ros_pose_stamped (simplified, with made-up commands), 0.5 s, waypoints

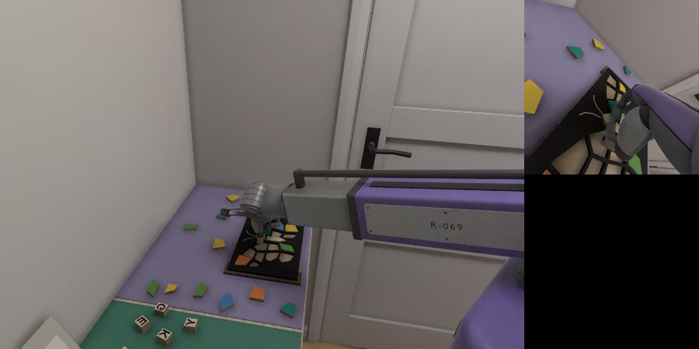R 682 68 16, -6 -5 -100, 63 -77 0, 0, tips 17 34 103, 18 61 104, 7 32 70, -8 29 64, -17 31 56. Base. Camera 93 599 650, 66 -59 -47, -65 -76 2
pose: {position: {x: 0.6824, y: 0.0681, z: 0.0161}, orientation: {x: 0.941, y: 0.336, z: -0.037, w: 0.014}}
gripper: {position: 0.0000}
thumb: {thumb_x: 0.0174, thumb_y: 0.0344, thumb_z: 0.1032}
index: {index_x: 0.0185, index_y: 0.0608, index_z: 0.1044}
middle: {middle_x: 0.0066, middle_y: 0.0325, middle_z: 0.0700}
ring: {ring_x: -0.0077, ring_y: 0.0289, ring_z: 0.0642}
little: {little_x: -0.0170, little_y: 0.0313, little_z: 0.0564}
base: {forward: 0.0000, left: 0.0000, turn_left: 0.000}

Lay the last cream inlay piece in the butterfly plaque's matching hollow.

pose: {position: {x: 0.6830, y: 0.0681, z: 0.0248}, orientation: {x: 0.941, y: 0.336, z: -0.032, w: 0.012}}
gripper: {position: 0.0026}
thumb: {thumb_x: 0.0172, thumb_y: 0.0298, thumb_z: 0.1041}
index: {index_x: 0.0177, index_y: 0.0653, index_z: 0.1054}
middle: {middle_x: 0.0066, middle_y: 0.0335, middle_z: 0.0760}
ring: {ring_x: -0.0077, ring_y: 0.0288, ring_z: 0.0681}
little: {little_x: -0.0170, little_y: 0.0313, little_z: 0.0587}
base: {forward: 0.0001, left: 0.0000, turn_left: 0.000}
